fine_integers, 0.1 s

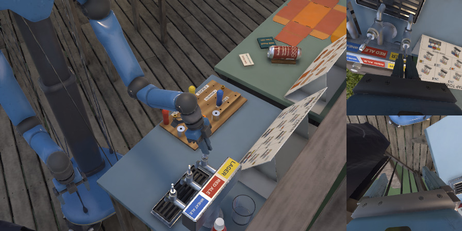R 478 -165 150, 0 0 -100, 0 100 0, 94. L 667 326 277, 37 16 -92, -39 92 0, 11. Base. Camera 1244 -154 1341, -56 33 -76, 54 84 -4
47772,-16469,15032,-2,-31415,1,9400,66681,32586,27747,-5489,26776,1116,1097,0,0,0

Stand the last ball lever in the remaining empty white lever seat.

47777,-16469,15029,-1,-31416,1,9400,66692,32589,27726,-5486,26775,1116,2042,-2,2,-1
